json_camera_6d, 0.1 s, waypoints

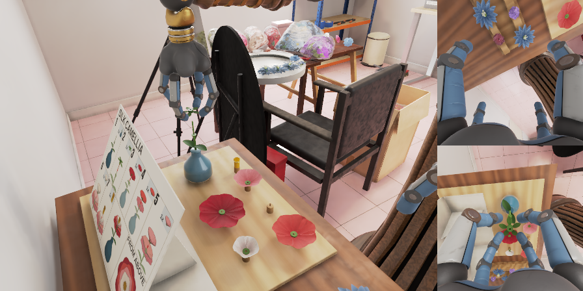R -75 -98 794, 6 83 56, 92 17 -34, 50, tips 0 -35 178, 34 -1 178, 0 35 178, -34 0 179. L 321 115 316, 6 83 56, -69 -37 62, 195, tips 0 110 179, 110 0 179, 0 -110 179, -110 0 179. Camera 601, -5 -83 -56
{"right": {"position": [-0.075, -0.098, 0.794], "rotation": [0.377, -0.537, 0.754, 0.924, 0.169, -0.342], "gripper": 0.050, "thumb": [0.000, -0.035, 0.178], "index": [0.034, -0.001, 0.178], "middle": [0.000, 0.035, 0.178], "ring": [-0.034, 0.000, 0.179]}, "left": {"position": [0.321, 0.115, 0.316], "rotation": [-0.721, 0.423, -0.549, -0.691, -0.373, 0.620], "gripper": 0.195, "thumb": [0.000, 0.110, 0.179], "index": [0.110, 0.000, 0.179], "middle": [0.000, -0.110, 0.179], "ring": [-0.110, 0.000, 0.179]}}

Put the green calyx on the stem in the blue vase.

{"right": {"position": [-0.075, -0.089, 0.800], "rotation": [0.377, -0.536, 0.755, 0.925, 0.172, -0.339], "gripper": 0.047, "thumb": [0.000, -0.035, 0.178], "index": [0.032, -0.001, 0.177], "middle": [0.000, 0.032, 0.178], "ring": [-0.031, 0.000, 0.178]}, "left": {"position": [0.321, 0.116, 0.316], "rotation": [-0.721, 0.422, -0.550, -0.691, -0.374, 0.619], "gripper": 0.195, "thumb": [0.000, 0.110, 0.179], "index": [0.110, 0.000, 0.179], "middle": [0.000, -0.110, 0.179], "ring": [-0.110, 0.000, 0.179]}}
